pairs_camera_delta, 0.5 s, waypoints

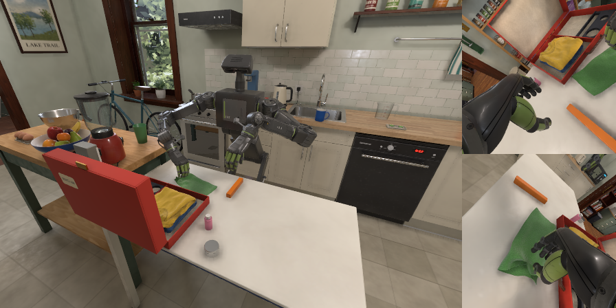R -267 107 1161, 0 90 43, 78 27 -56, 19, tips 11 30 121, 27 63 128, 2 64 128, -13 63 123, -29 64 111. L 18 47 951, -2 89 45, 73 -30 62, 60, tips 15 -9 124, 21 -84 125, 4 -84 126, -13 -84 122, -28 -87 109. Base. Camera 1469, 1 -89 -45

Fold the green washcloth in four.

R: position x=-7 y=-1 z=+6 rotation rx=-0.4 ry=+0.1 rz=-0.2 grip=+34 thumb thumb_x=+4 thumb_y=-16 thumb_z=+3 index index_x=-5 index_y=+17 index_z=-2 middle middle_x=+2 middle_y=+16 middle_z=-3 ring ring_x=+0 ring_y=+18 ring_z=-2 little little_x=+2 little_y=+18 little_z=-2 | L: grip=+1 thumb thumb_x=+0 thumb_y=+0 thumb_z=+0 index index_x=+0 index_y=+0 index_z=+0 middle middle_x=+0 middle_y=+0 middle_z=+0 ring ring_x=+0 ring_y=+0 ring_z=+0 little little_x=+0 little_y=+0 little_z=+0 | base forward=+0 left=+0 turn_left=+0.0
